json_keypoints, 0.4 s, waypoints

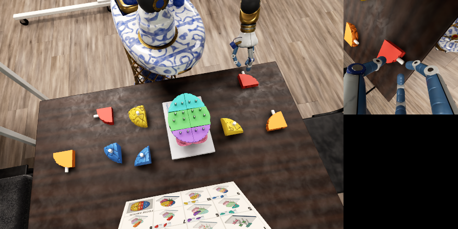R 256 335 799, 48 -12 -87, -83 24 -50, 42, tips 0 -44 147, 18 10 147, -18 11 146. Base. Camera 635 -189 1566, -36 14 -92, 43 90 -3
{"arm": {"points": [198.3, 350.0, 903.3, 281.9, 327.7, 814.6, 230.6, 342.4, 783.9], "thumb": [0.0, -44.4, 147.4], "index": [18.0, 10.5, 146.6], "middle": [-18.3, 10.6, 146.2]}, "base": [0.0, 0.0, 0.000]}

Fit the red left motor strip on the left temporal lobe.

{"arm": {"points": [200.6, 350.3, 900.5, 285.8, 326.9, 812.9, 231.5, 342.9, 780.2], "thumb": [0.0, -50.8, 146.9], "index": [18.1, 10.7, 146.6], "middle": [-18.4, 10.8, 146.2]}, "base": [0.1, -0.1, 0.000]}
